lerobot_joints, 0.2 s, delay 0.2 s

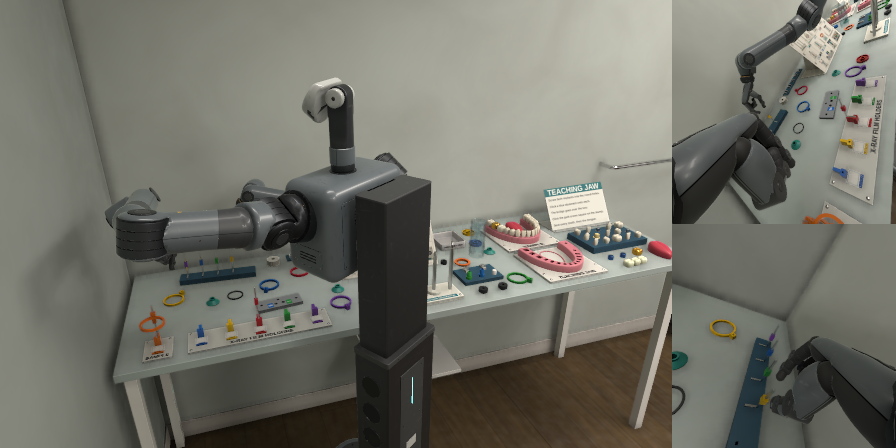R joints 45 23 -34 76 48 -64 6, 685 -50 986, -9 12 -99, 83 55 -1, 11, tips 17 27 124, 25 66 125, 6 44 75, -13 40 67. L joints 27 102 -29 120 127 -55 -49, 468 300 1107, -1 1 -100, -35 94 1, 0, tips 24 -43 81, 23 -47 124, 6 -44 75, -13 -40 67. Torso joints 768. Base. Camera -753 868 1754, 64 -66 -40, -73 -68 -4
{"right_j1.pos": 44.8, "right_j2.pos": 22.9, "right_j3.pos": -34.4, "right_j4.pos": 76.0, "right_j5.pos": 48.3, "right_j6.pos": -63.8, "right_j7.pos": 6.5, "right_grip.pos": 12, "right_thumb_x.pos": 16.7, "right_thumb_y.pos": 27.0, "right_thumb_z.pos": 123.8, "right_index_x.pos": 25.2, "right_index_y.pos": 65.7, "right_index_z.pos": 124.5, "right_middle_x.pos": 5.6, "right_middle_y.pos": 43.6, "right_middle_z.pos": 74.8, "right_ring_x.pos": -13.1, "right_ring_y.pos": 40.0, "right_ring_z.pos": 66.7, "left_j1.pos": 27.3, "left_j2.pos": 102.3, "left_j3.pos": -29.4, "left_j4.pos": 120.0, "left_j5.pos": 127.2, "left_j6.pos": -54.8, "left_j7.pos": -49.1, "left_grip.pos": 0, "left_thumb_x.pos": 23.6, "left_thumb_y.pos": -43.5, "left_thumb_z.pos": 80.6, "left_index_x.pos": 23.5, "left_index_y.pos": -47.2, "left_index_z.pos": 123.8, "left_middle_x.pos": 5.6, "left_middle_y.pos": -43.9, "left_middle_z.pos": 74.9, "left_ring_x.pos": -13.1, "left_ring_y.pos": -40.1, "left_ring_z.pos": 66.9, "t1.pos": 767.5, "forward.pos": 0.0, "left.pos": 0.0, "turn_left.pos": 0.0}

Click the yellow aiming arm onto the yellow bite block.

{"right_j1.pos": 43.5, "right_j2.pos": 20.7, "right_j3.pos": -36.0, "right_j4.pos": 71.3, "right_j5.pos": 47.0, "right_j6.pos": -59.4, "right_j7.pos": 5.1, "right_grip.pos": 12, "right_thumb_x.pos": 16.7, "right_thumb_y.pos": 27.1, "right_thumb_z.pos": 123.8, "right_index_x.pos": 25.5, "right_index_y.pos": 66.5, "right_index_z.pos": 124.6, "right_middle_x.pos": 5.6, "right_middle_y.pos": 43.6, "right_middle_z.pos": 74.1, "right_ring_x.pos": -13.3, "right_ring_y.pos": 39.9, "right_ring_z.pos": 66.8, "left_j1.pos": 27.3, "left_j2.pos": 102.3, "left_j3.pos": -29.4, "left_j4.pos": 120.0, "left_j5.pos": 127.2, "left_j6.pos": -54.7, "left_j7.pos": -49.0, "left_grip.pos": 0, "left_thumb_x.pos": 23.7, "left_thumb_y.pos": -44.3, "left_thumb_z.pos": 80.1, "left_index_x.pos": 23.5, "left_index_y.pos": -48.3, "left_index_z.pos": 123.8, "left_middle_x.pos": 5.6, "left_middle_y.pos": -44.1, "left_middle_z.pos": 74.9, "left_ring_x.pos": -13.0, "left_ring_y.pos": -39.8, "left_ring_z.pos": 67.2, "t1.pos": 767.5, "forward.pos": -0.1, "left.pos": 0.0, "turn_left.pos": 0.0}
